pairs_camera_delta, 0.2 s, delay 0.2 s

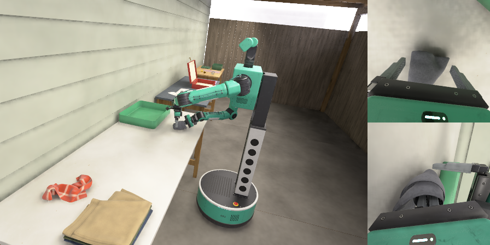R -41 24 1942, -92 38 8, -36 -75 -56, 4. L -68 8 1944, -9 91 40, -7 -41 91, 110. Base. Camera 845, 10 -91 -40

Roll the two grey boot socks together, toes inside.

R: position x=+0 y=+0 z=+0 rotation rx=+0.1 ry=+0.0 rz=+0.0 grip=-4 | L: position x=-2 y=+22 z=+10 rotation rx=+0.1 ry=+0.0 rz=+0.1
